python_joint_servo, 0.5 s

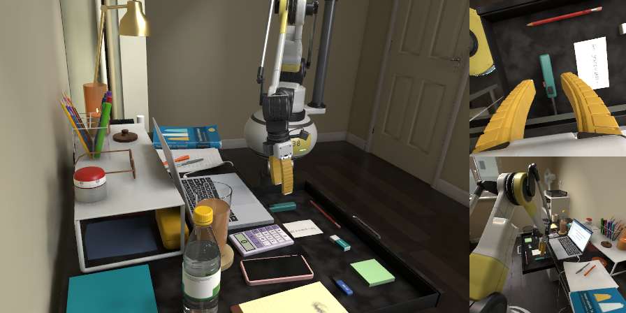R joints 31 49 142 9 95 60, 541 -260 84, 0 18 -98, 100 0 0, 48. Torso joints 40. Camera 1458 -774 590, -87 33 -37, 33 94 5
arm.servo_j([0.542, 0.850, 2.474, 0.156, 1.661, 1.040])
arm.gripper.move(0.048)
torso.move(0.040)

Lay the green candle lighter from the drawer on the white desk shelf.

arm.servo_j([0.529, 0.915, 2.542, 0.149, 1.663, 1.053])
arm.gripper.move(0.044)
